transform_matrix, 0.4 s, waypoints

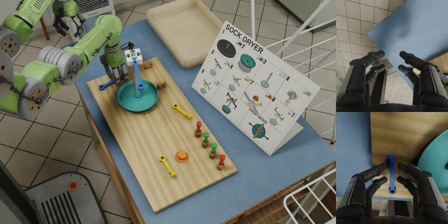R 474 154 45, 0 -1 -100, 13 -99 1, 22, tips 18 -19 146, 18 19 147, -18 19 146, -18 -19 147. L 383 375 152, 0 0 -100, 82 -58 0, 31, tips 19 24 147, 18 -24 147, -18 -24 147, -18 24 147. Base. Camera 190 -810 1108, 29 53 -80, 88 -47 0
right matrix: 0.992 0.129 -0.003 0.474 0.129 -0.992 -0.009 0.154 -0.004 0.009 -1.000 0.045; gripper: 0.022; thumb: 0.018 -0.019 0.146; index: 0.018 0.019 0.147; middle: -0.018 0.019 0.146; ring: -0.018 -0.019 0.147
left matrix: 0.577 0.817 -0.004 0.383 0.817 -0.577 -0.002 0.375 -0.004 -0.002 -1.000 0.152; gripper: 0.031; thumb: 0.019 0.024 0.147; index: 0.018 -0.024 0.147; middle: -0.018 -0.024 0.147; ring: -0.018 0.024 0.147
base: 0.000 0.000 0.000

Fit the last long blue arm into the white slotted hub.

right matrix: 0.992 0.129 -0.001 0.474 0.129 -0.992 -0.008 0.154 -0.002 0.008 -1.000 0.032; ring: -0.018 -0.020 0.147
left thumb: 0.019 0.023 0.147; index: 0.018 -0.023 0.146; middle: -0.018 -0.025 0.148
